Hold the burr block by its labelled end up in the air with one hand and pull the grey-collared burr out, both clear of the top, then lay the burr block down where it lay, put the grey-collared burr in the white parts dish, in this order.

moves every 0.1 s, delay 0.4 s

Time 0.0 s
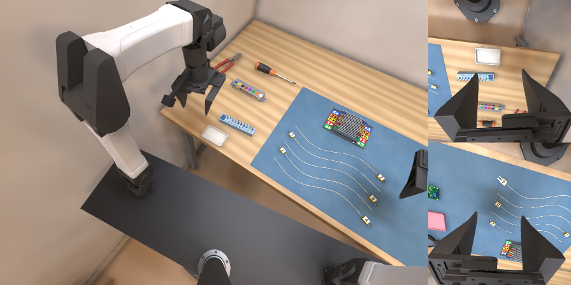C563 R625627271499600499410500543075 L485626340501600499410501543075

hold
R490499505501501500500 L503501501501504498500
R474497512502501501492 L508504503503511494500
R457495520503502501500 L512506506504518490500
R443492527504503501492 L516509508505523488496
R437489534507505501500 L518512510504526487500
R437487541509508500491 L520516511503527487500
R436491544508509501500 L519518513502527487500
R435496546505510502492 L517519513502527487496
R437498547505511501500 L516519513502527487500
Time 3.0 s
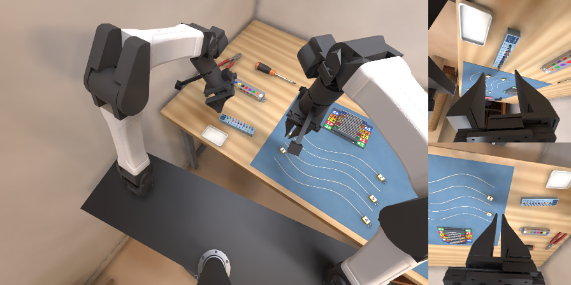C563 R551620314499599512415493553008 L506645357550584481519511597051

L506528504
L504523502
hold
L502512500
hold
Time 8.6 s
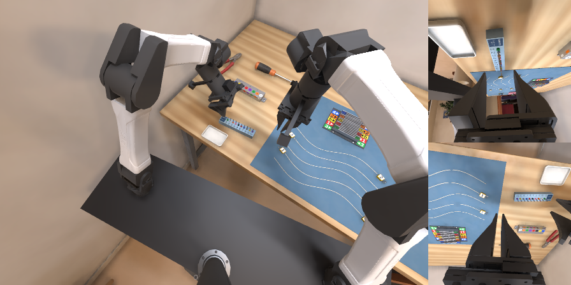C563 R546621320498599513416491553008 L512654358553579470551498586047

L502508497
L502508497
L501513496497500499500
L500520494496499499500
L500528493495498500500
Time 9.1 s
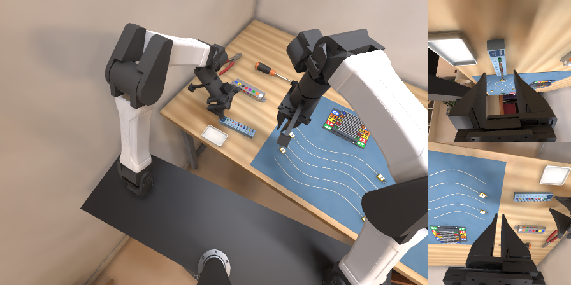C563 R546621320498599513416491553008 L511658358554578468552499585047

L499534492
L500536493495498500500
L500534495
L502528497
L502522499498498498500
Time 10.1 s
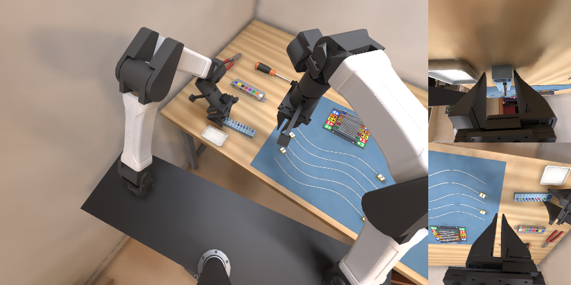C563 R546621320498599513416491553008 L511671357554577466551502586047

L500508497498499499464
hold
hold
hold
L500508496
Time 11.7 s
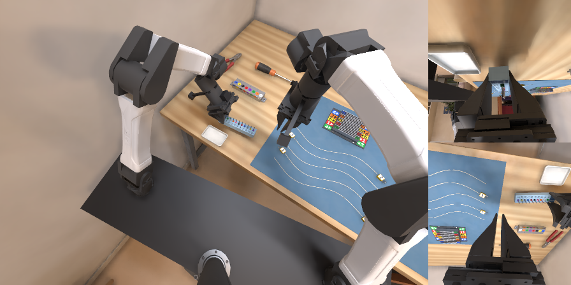C563 R547621320498599513416491553008 L512662354553578468551500586029

R489513515501501501500 L509484479505497502500
R489516515502501501500 L507487489
R490517512
R492513508
L502493502503498498500
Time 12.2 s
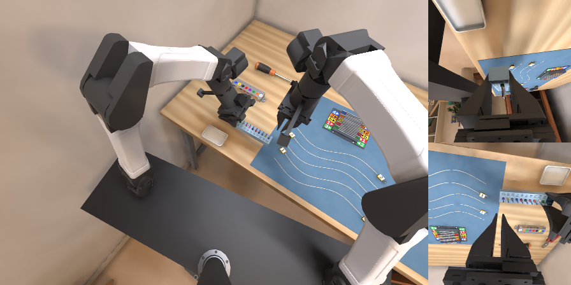C563 R546621320498599513416491553008 L521646340552581473556492582029

hold
hold
R494506502501499500500
R491510503501497500500 L503492501
R489516503502495500500
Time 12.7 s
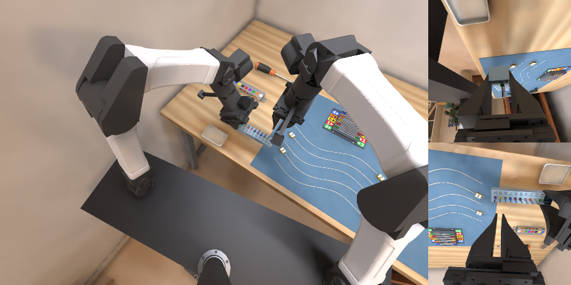C563 R545625323498599514416491553008 L521645338550583476554491583029

R488521504502495500500
R490525505502495500500
R493524507502496500500
R495522508503496500500
R496520507
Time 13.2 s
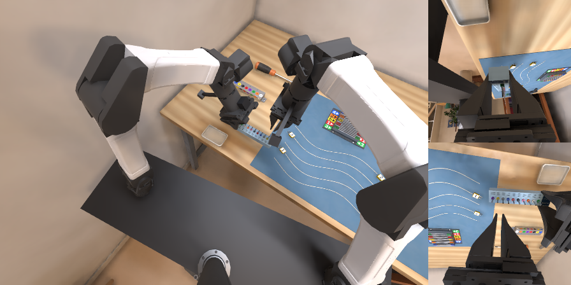C563 R543627323497599515415490552008 L521645338550583476554491584029

R497518506
R497514504
R497510504
hold
hold
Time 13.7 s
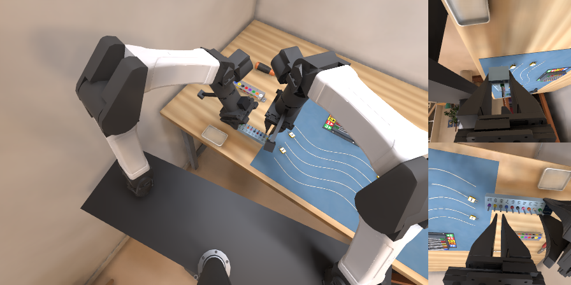C563 R541634324497599516414489549008 L521645338550583476554491584029

hold
R499509501
R501512501500498498500
R501516502
R501519502500499498500
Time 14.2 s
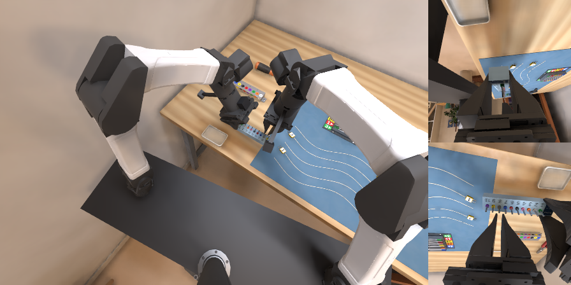C563 R541635325496598518413488549008 L521645338550583476554491584029

R501519503
R501519504
R501518504
R501516504
hold
R501513502
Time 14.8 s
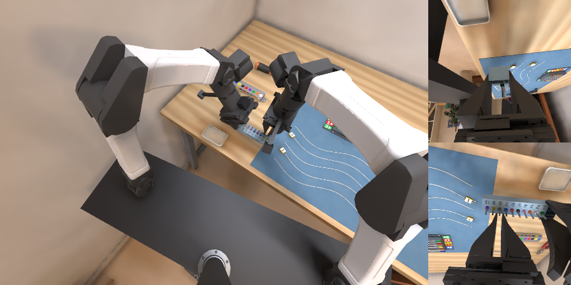C563 R541638325497598518413488548008 L521645338550583476554491584029

hold
R501512500499499498500
hold
hold
R502512499
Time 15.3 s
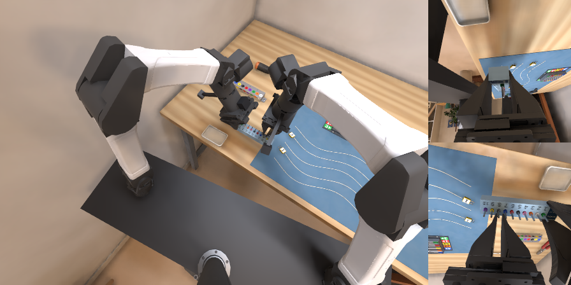C563 R541640326496598519413487548008 L521645338550583476554491584029

R502512499498499498500
R502512498
R503512497497499498500
hold
hold
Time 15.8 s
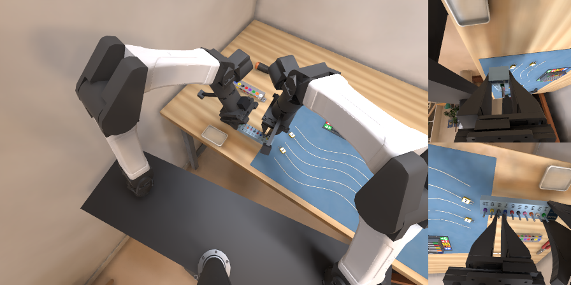C563 R541640326496598519413487548008 L521645338550583476554491584029

R502511497497499498497
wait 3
R501504500499499499500 L503493501
R499493504502499500500 L502494501502499498500
R498485506504499500500 L499496502503499500500
R497481505504499501500 L496499503504498502500
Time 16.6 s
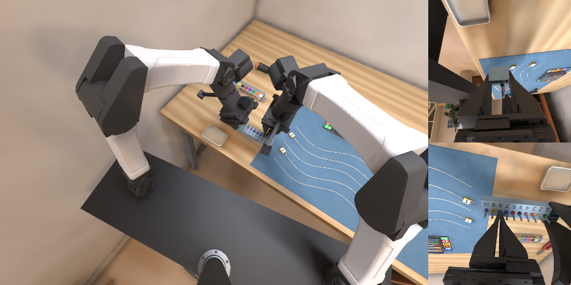C563 R541640326497598519413488548002 L521645338550583476554491584029

R497478505505499501500 L492502504504498504500
R497477504505499502500 L488506505504497506500
R497478504 L486509505504497508500
R497477502505499502500 L484510504504497509500
R498477501 L484510503504497509500
R499479500 L486509502503498508500
R499480500 L489507501502498506500
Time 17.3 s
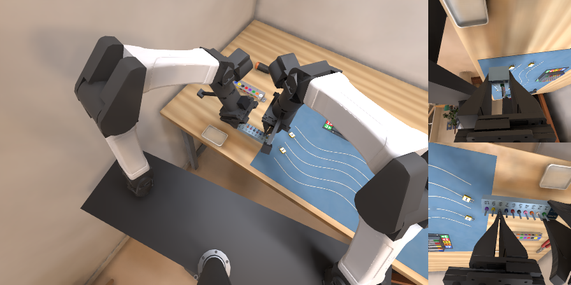C563 R541638327497598520413487548002 L521645339550584478554490584029

R499481500504499501500 L491505501501498505500
R499482500 L491505500501498505500
L492505500
R498483500
L494504499500499503500
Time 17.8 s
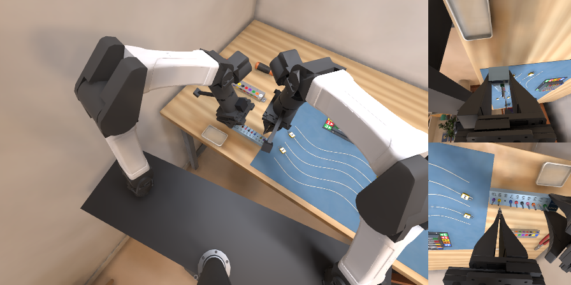C563 R541636327496598522413486548002 L517648341543589483552490585029

R498485500
hold
hold
L496511510494500497500
L494518524489500493500
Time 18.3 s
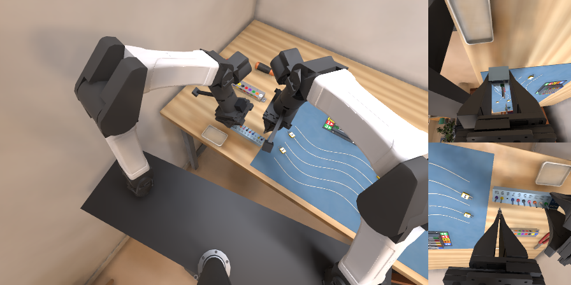C563 R541635327496597522413485548002 L515648341541590485552490585029

L492528538483500488500
L493533548481500485500
L501534546485502482500
L508535535490504482500
L511536516493505485500
L511535503495504489500
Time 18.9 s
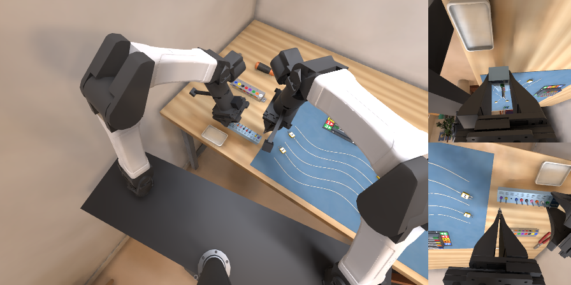C563 R541635327496597522413485548002 L512653346542588480549496587029

L511529498
L510521498
L507516497
L503513497499501497517
L502512497499501498500
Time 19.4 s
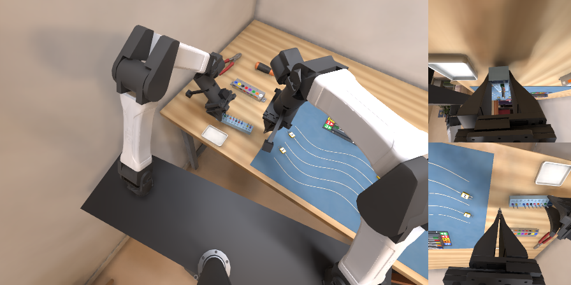C563 R541635327496597522413485547002 L509668359552580469548504588029

hold
L504513503
hold
hold
R497488500 L505510504503502498500
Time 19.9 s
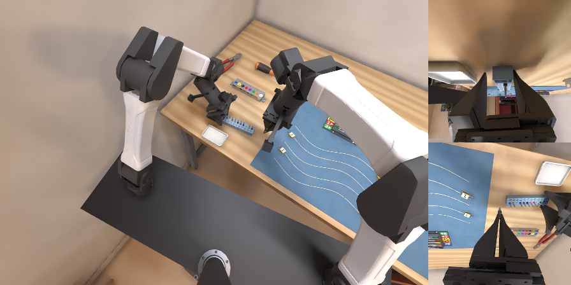C564 R540638322496597522414485548002 L509674353555576465550504587046

R492500502505494499500 L506492507504502497500
R484512505507489496500 L507472510506502496500
R475519508511484494500 L507458511505501497500
R468522511513480493500 L509449512504500497513
R466526514514479493500 L517453516502500499500
R467531517515478493500 L524467520499500501500
R469534518515478493500 L530480523496500503500
R469536517515478492500 L531492524
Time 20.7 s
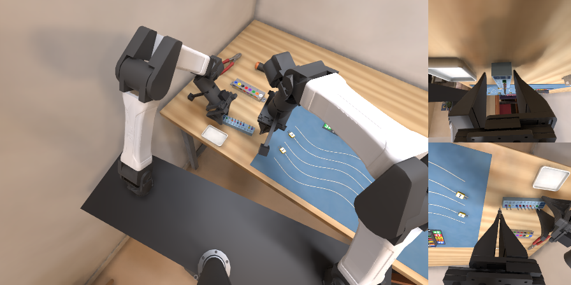C563 R537638327496597525409486540002 L511667359556576466549503587048

R468533517515478492500 L525503521493500506500
R467527518517478493500 L518505517494500507500
R466523519518478494500 L512503513
R467522519518478494500 L508502509
R468523519517479494500 L504503503496499506500
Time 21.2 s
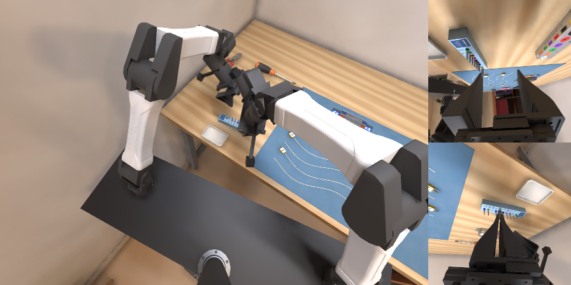C563 R524646330494592538402488513002 L522654371558576470550496587059

R469523518516480494500
R473522516515481494500
R476520514513483494500
R482517512511487495500
R486514510509490496500 L499508498498500503500
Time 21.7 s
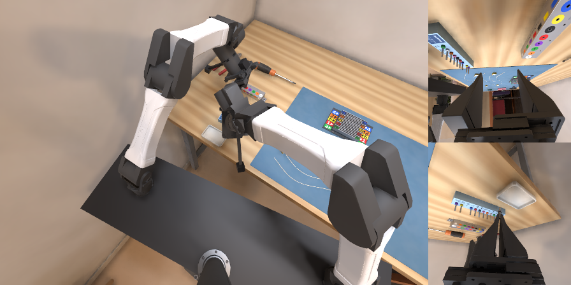C563 R512652334487584552401493487002 L528652378557576469549498587059

hold
R496511504504496497500
hold
R499512500501498497500
R500514499 L500508499
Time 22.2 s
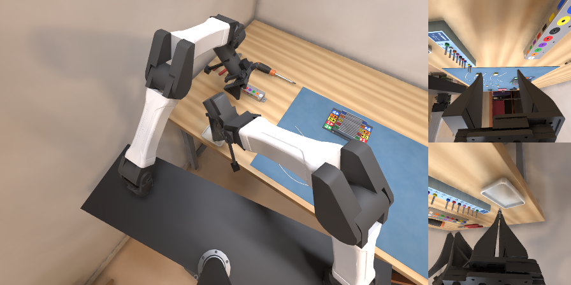C563 R504656338481578560405499470002 L528652377555577468549501587059

R498518501503498500500
R496523504507498502500
R495528505510498505500
R495528506513498507500
R494523507514499508500
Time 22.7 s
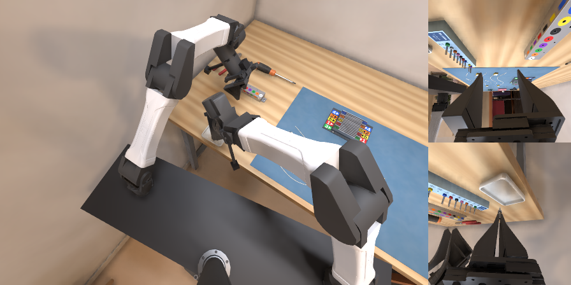C563 R503655339479576562405500468002 L528652377555577467549502587059

R493517508514499508500
R493511508513499508500
R494508506511499506511
hold
hold
